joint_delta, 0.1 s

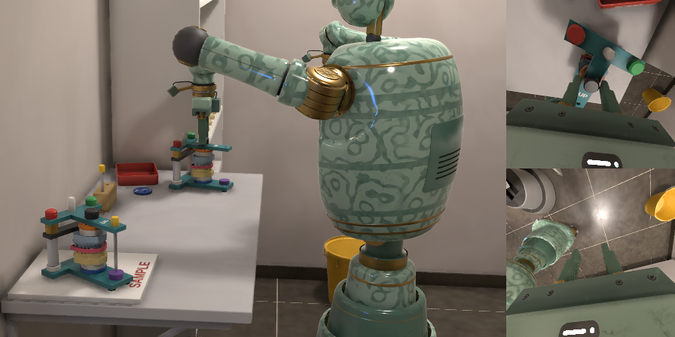R joints 97 72 -77 116 140 -126 60, 416 -351 1041, -1 1 -100, 49 -87 -2, 40. L joints 119 30 -117 97 133 -87 118, 503 152 991, -1 0 -100, 56 -83 -1, 36. Torso joints 309. Base. Camera -849 1653 1486, 59 -76 -28, -78 -62 3

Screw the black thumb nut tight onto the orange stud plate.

L512494483498507515578464 B500500500
